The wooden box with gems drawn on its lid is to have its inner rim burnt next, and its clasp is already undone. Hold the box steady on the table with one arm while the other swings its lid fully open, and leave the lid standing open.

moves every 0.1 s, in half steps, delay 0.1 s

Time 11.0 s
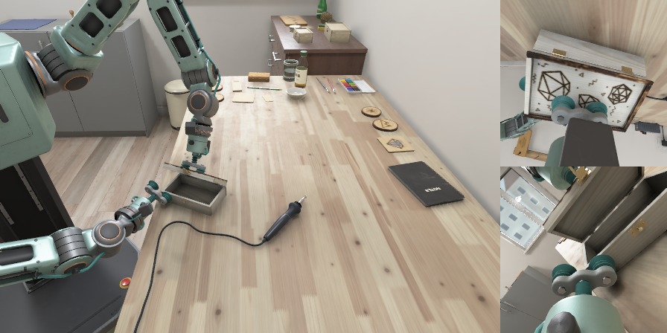C537 R439638407542505591574556463000e355609318 L461626413480580443592496462000e448514452

L508496521469498514500
L508498521469500514500
L508500521467500515500
L508502521467498515500
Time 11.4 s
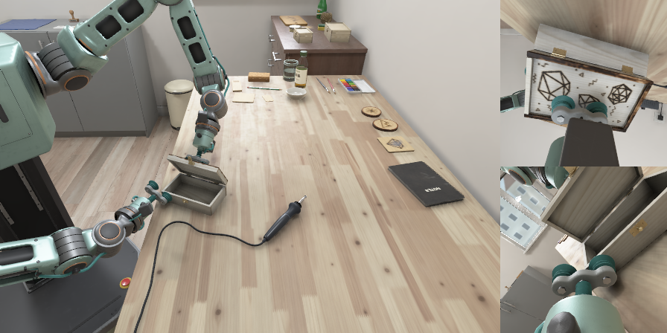C537 R439638407542505591574556463000e355609318 L463623416471559425593498463000e454525471

L508504521469498514500
L508506521469498514500
L509508520469498514500
L509510520469498514500
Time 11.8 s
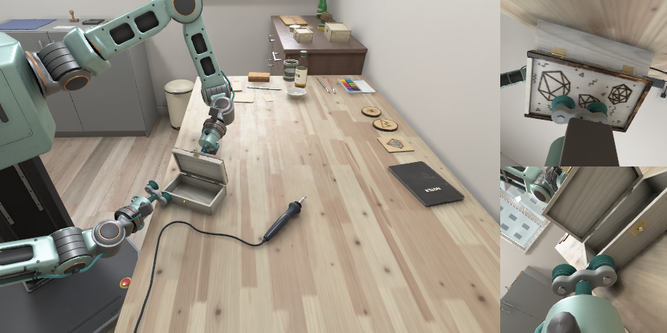C537 R439638407542505591574556463000e355609318 L464622420466537414593499463000e455537485

L509512520469496514500
L508514518469496514500e483600566
L507514517473496513500e482594552
L506514515477496511500e479584543
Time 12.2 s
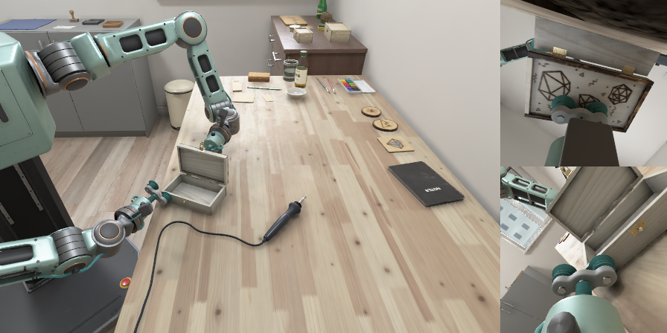C537 R439638407542505591574556463000e355610318 L466623424462506408593500462000e452564504

L507514512483496507500e485562525
L507512512490496506530e491542508
L507510512495496503500e500522500
L508510514e498508504
